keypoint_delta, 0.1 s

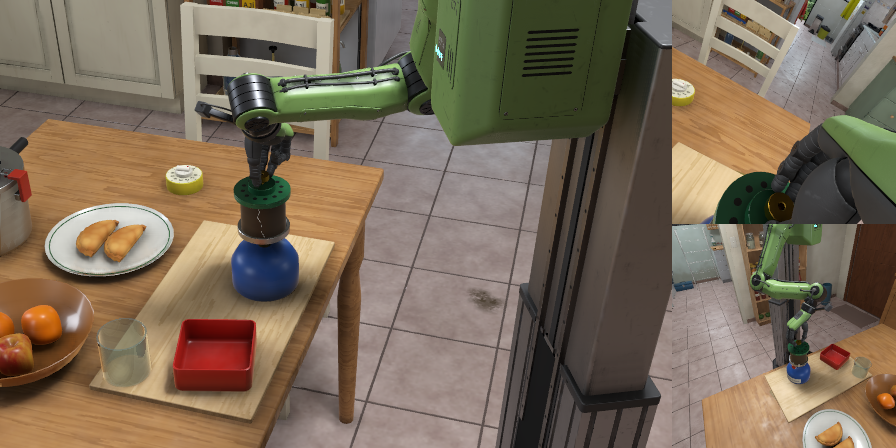R -118 837 1380, -9 100 3, 32 0 95, 24, tips 15 27 124, 23 68 125, 7 65 125, -10 40 67. Base. Camera 1086, 1 56 83, 100 -1 0

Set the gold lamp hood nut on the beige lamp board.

R497500501510501502503500494t500503500i500496500m500498500r500500500 B500500500
